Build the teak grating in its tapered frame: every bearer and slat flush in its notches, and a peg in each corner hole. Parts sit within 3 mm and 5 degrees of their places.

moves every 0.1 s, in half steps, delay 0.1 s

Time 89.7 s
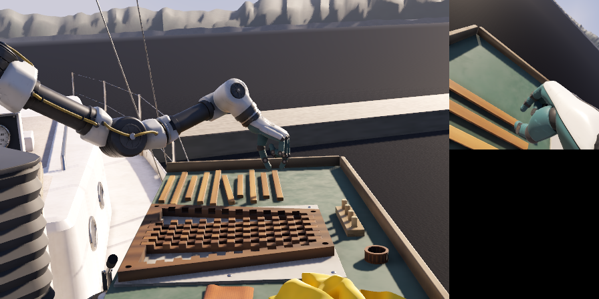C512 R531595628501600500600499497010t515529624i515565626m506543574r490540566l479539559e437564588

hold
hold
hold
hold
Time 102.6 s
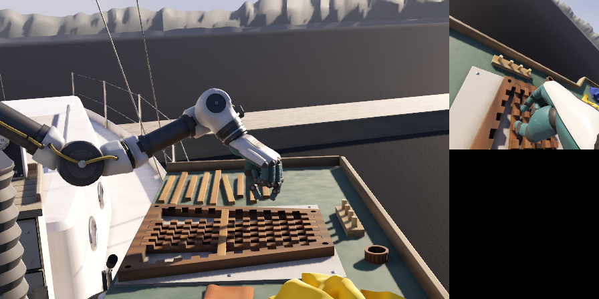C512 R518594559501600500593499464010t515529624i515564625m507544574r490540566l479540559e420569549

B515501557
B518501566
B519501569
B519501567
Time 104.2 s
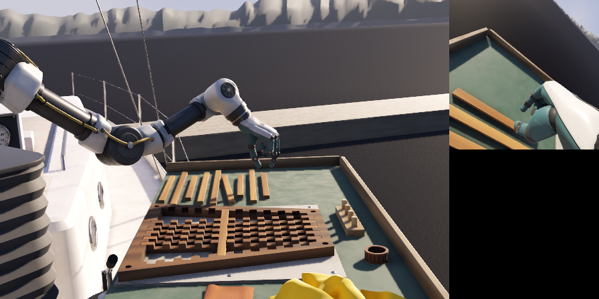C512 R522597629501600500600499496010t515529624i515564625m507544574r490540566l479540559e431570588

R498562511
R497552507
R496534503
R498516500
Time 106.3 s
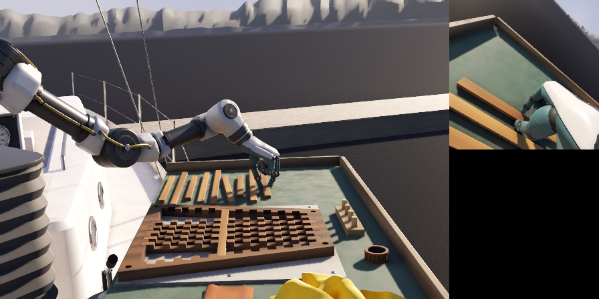C512 R522609631501600500600499497004t515532625i516558626m507544569r490540561l479540555e430571588

hold
Rm500500497r500501497l500500498
hold
Rm500500497l500501498
R500498498
R500482498m500501498r499501499l500501499
R499460496498500500500
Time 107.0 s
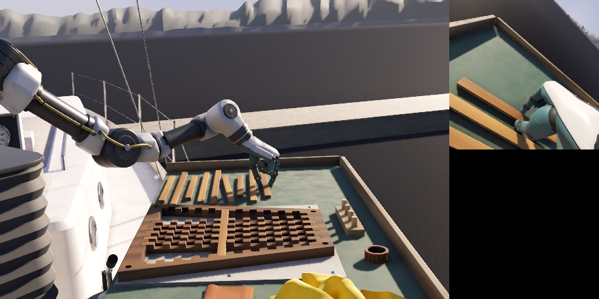C512 R522609631501600500600499497004t515532625i516558626m507544564r490541558l479541552e430570588

R499424486498498502500
R498404468499496504500
R500420427500490510500
R504456389500486518500
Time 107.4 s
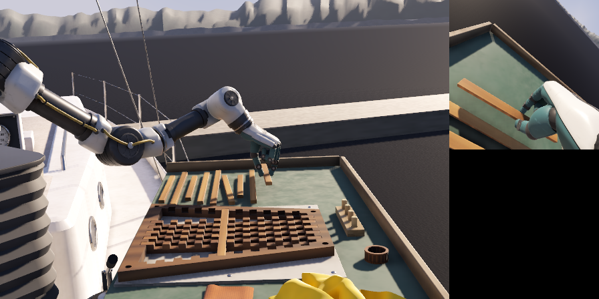C512 R523596627499600500600501499004t515533625i516559626m507545564r490542557l478541552e434569584

R508486364498482523500
R509494360498480523500
R507496360498480523500
R504494369498482523500
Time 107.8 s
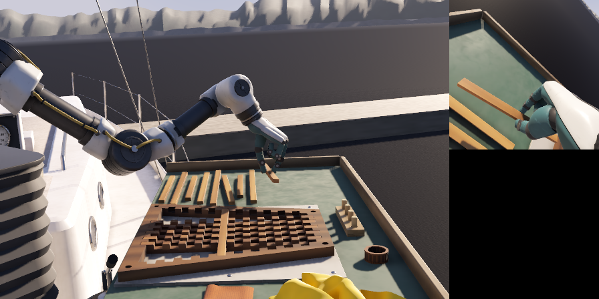C512 R524593601485599498598515511004t515533625i516559626m507545564r490542557l478541552e441569560

R504494387498486521500
R501494414497488515500
R500496451498492509500
R498496482
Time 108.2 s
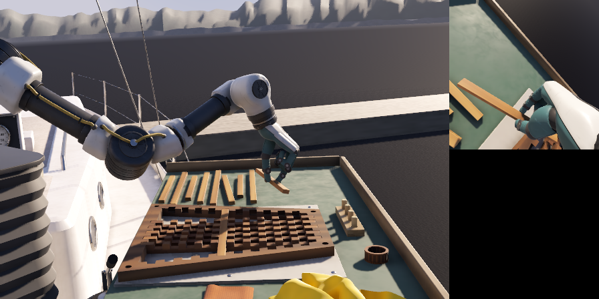C512 R525593581474596494594527520004t515533625i516559626m507545564r490542557l478541552e445564544

hold
R496496501
hold
hold
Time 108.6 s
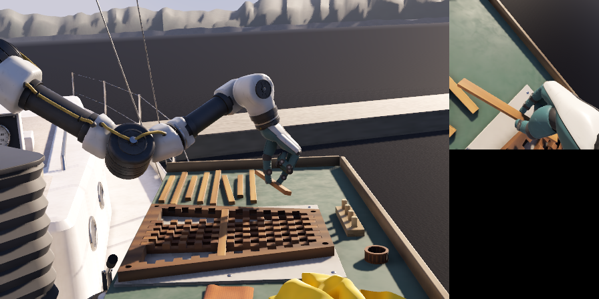C512 R525593580473596494594528520004t515533625i516559626m507545564r490542557l478541552e445563544

B500500495
B500500482
B500500464
B500500447
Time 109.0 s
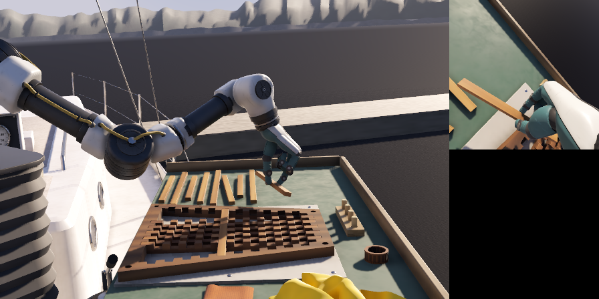C512 R525593574473596495595528517004t515533625i516559626m507545564r490542557l478541552e443563539

B500500438
B500500436
B500500442
B500500455
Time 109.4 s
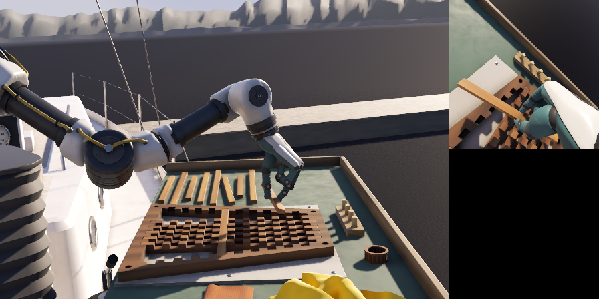C512 R521593542473596500596527501004t515533625i516559626m507545564r490542557l478541552e435563521

B500500473
hold
hold
hold
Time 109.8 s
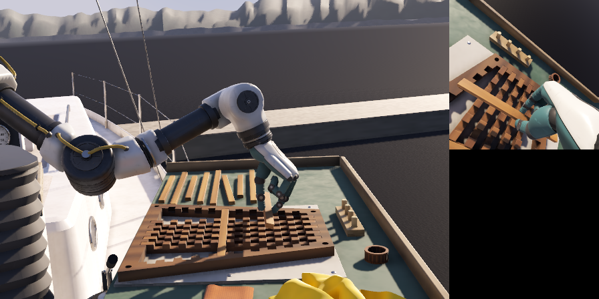C512 R518593530473596502596527494004t515533625i516559626m507545564r490542557l478541552e432563517

hold
hold
R496510501
R494524501
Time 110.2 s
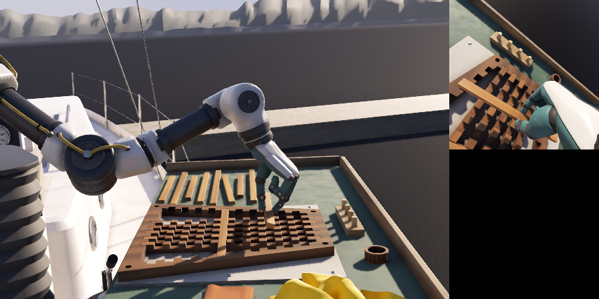C512 R518593530473596501596527494004t515533625i516559626m507545564r490542557l478541552e432564517

R494536501
R496534501
R496528501
R496518503
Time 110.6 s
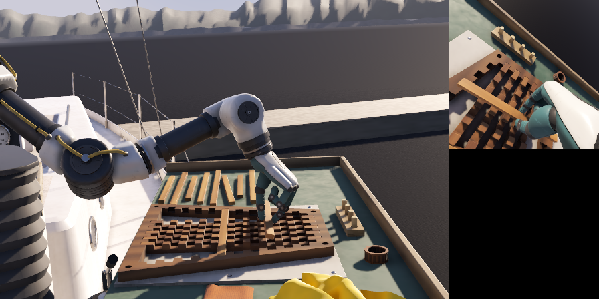C512 R518600530472596501596528494004t515533625i516559626m507545564r490542557l478541552e430566517

R497508505
R497502507502500498500
R497502505504500499500
R498502500506500499500
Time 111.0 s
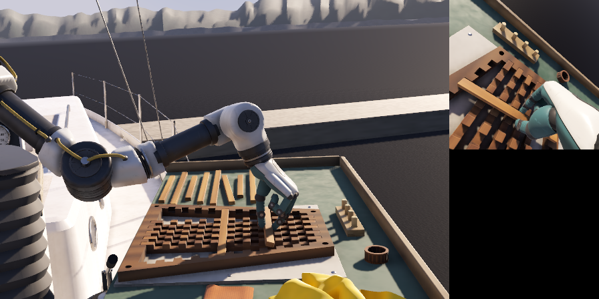C512 R518602531473596502596527494004t515533625i516559626m507545564r490542557l478541552e429567517

R500502498506500499500
R502500498
R502500498500500492500
R498498498499500484500
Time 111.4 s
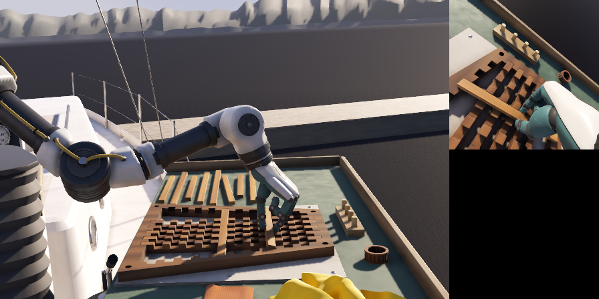C512 R518603531474596505596527495004t514533625i516559626m507545564r490542557l478541552e429567516

R492498500498500472500
R490498500499500464500
R488500500501500465500
R488500500500500471500
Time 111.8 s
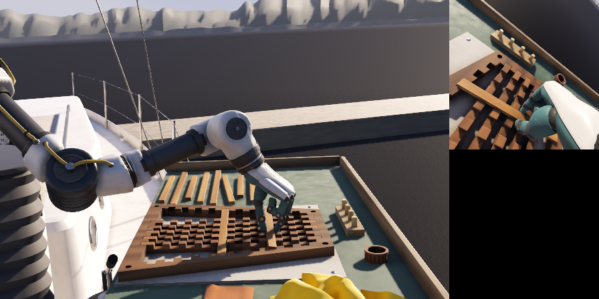C512 R518604531492600504600508495004t515533625i516559626m507545564r490542557l478541552e420569505

R492500502
R496502503
R498500502500500502500t502510497r500501499
hold
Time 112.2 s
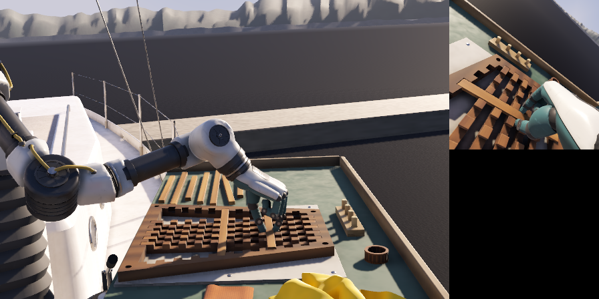C512 R518605531501600504600499495004t515533625i516559626m507545564r490542557l478541552e417570502

hold
hold
R498498500t501505499i501494499
Rt500501500i500499500
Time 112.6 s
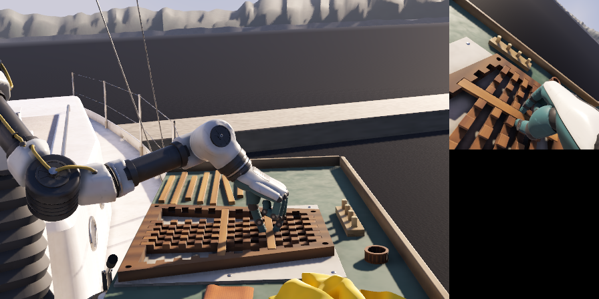C512 R518605531501600504600500495004t515533625i516559626m507545564r490543556l478541552e417570502

Rt500498500i500502500
Rt500496500i499504500
R498494500t500495499i499505499m500500502r500499502l500499501
R498490500t500497499m500499505
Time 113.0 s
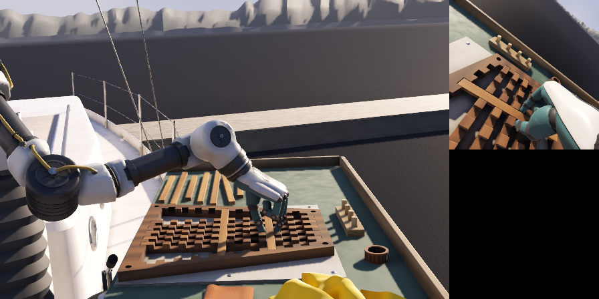C512 R518605531501600504600500495008t515530625i515562626m507545564r490543556l478541552e417570502

R496476503t500499499i500502499m500498507r500498506l501498505
R497462507t500501500m499500505r500499504l500500504
R496446533i500499500m499501504l500499503
R495442568m500500502r500500502l500500502
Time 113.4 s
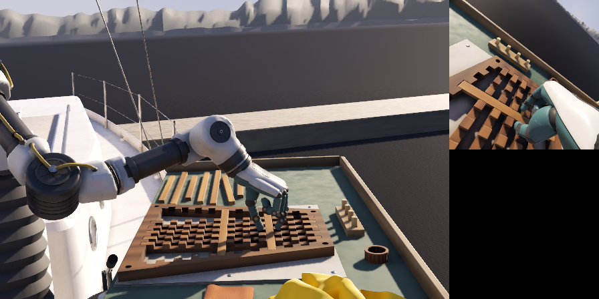C512 R517601531501600504600500495011t515528624i515565625m506544570r490541562l478540556e419568502

R493456609498498500500m500500502r500500502
R492480632m500500502r500500502l501500502
R491494649m500500502r500500502
R491498647498500498500r500500502l500500502
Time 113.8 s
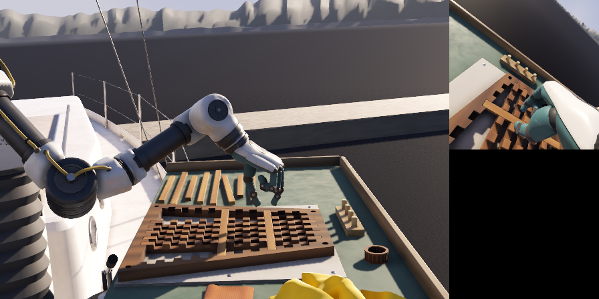C512 R517594552500600503600500496010t515529625i515564625m506544573r490541564l478539558e423578527

R490496645r500500502l500500501
R490498643498498498500m500500501
R490496645
R491498647
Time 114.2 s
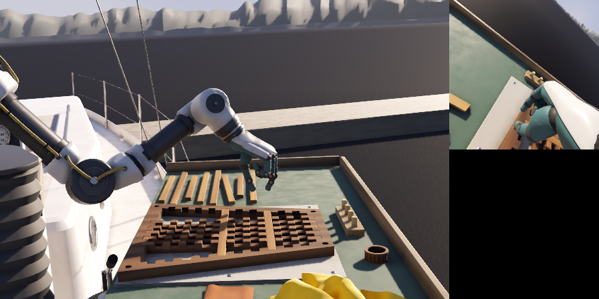C512 R515594580501600502600499496010t515529625i515564625m506544574r490541566l478539559e422579557

R490496645498500498500
R490496645
R490496643
R489496641498498500500
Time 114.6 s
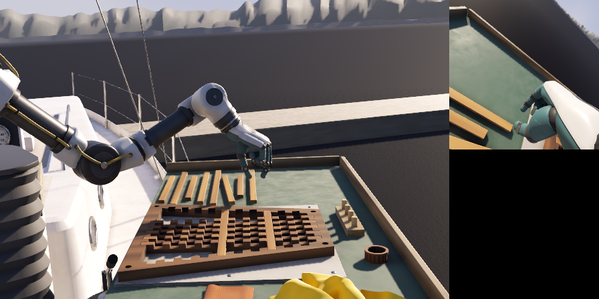C512 R514594608501600501600499496010t515529625i515564625m506544574r490541566l478539559e420571580

R491496620
R492496593
R494498552
hold
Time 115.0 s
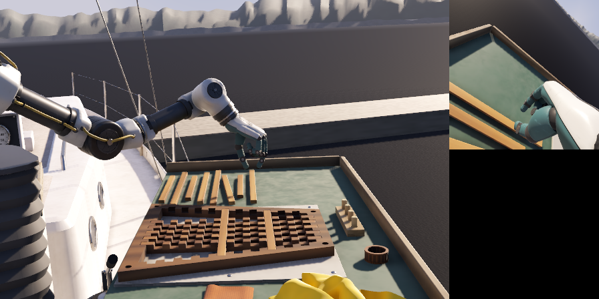C512 R513594630501600500600499497010t515529625i515564625m506544574r490541566l478539559e420561591

hold
hold
hold
R498516500
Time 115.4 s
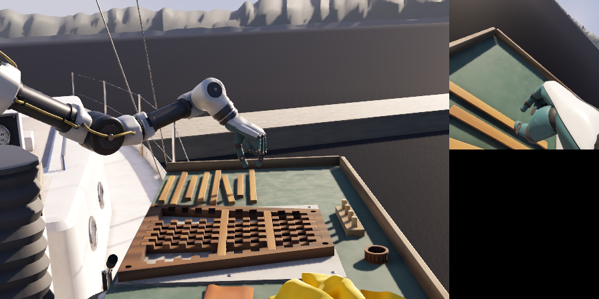C512 R513594630501600500600499497010t515529625i515564625m506544574r490541566l478539559e420561591

R498536500500500498500
R498558500
R498562500
R498550500
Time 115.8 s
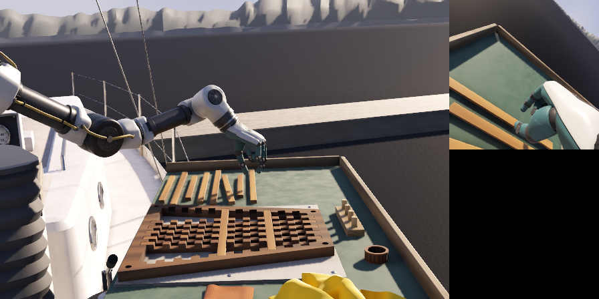C512 R513602631501600500600499497010t515529625i515564625m506544574r490541566l478539559e419563591

R498532500
R500514500
R500508500
R500502500
